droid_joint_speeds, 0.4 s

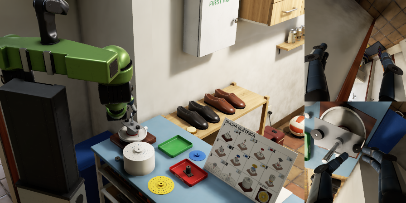R joints -27 41 54 -37 -109 -69, 646 -3 1025, 5 3 -100, 2 100 3, 33, tips 0 -25 145, 12 25 147, -12 24 147. L joints 41 36 77 -30 -114 -46, 532 687 1111, 33 34 -88, -94 6 -33, 126, tips 0 75 145, 12 -74 147, -12 -74 147. Torso joints 771. Base. Camera -994 -765 2129, 82 30 -49, 34 -94 -2

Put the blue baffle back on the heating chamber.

[0.33, -0.14, 0.46, -0.13, 0.03, -0.49, 0.74, 0.000, 0.000, 0.000, 0.000, 0.000, 0.000, 0.000, 0.000, 0.000, 0.00, 0.01, -0.02, 0.00, 0.01, 0.01, 0.00, 0.000, 0.000, 0.000, 0.000, 0.000, 0.000, 0.000, 0.000, 0.000, 0.000, 0.000, 0.000, 0.000]
